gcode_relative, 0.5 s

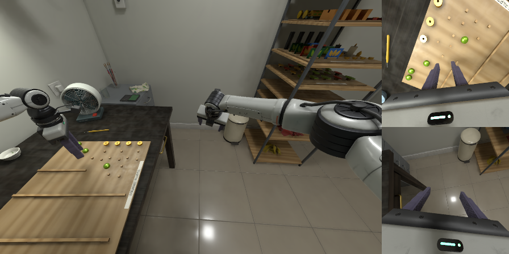R 688 -21 87, 52 0 -85, -22 -97 -14, 96. L 434 543 84, 0 0 -100, -71 -70 0, 38. Base. Camera 154 11 530, 75 10 -65, 14 -99 0

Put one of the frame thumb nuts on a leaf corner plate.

T2 G91 G1 X102.8 Y-67.9 Z0.1 A-0.1 B0.0 C-1.1 S37.6
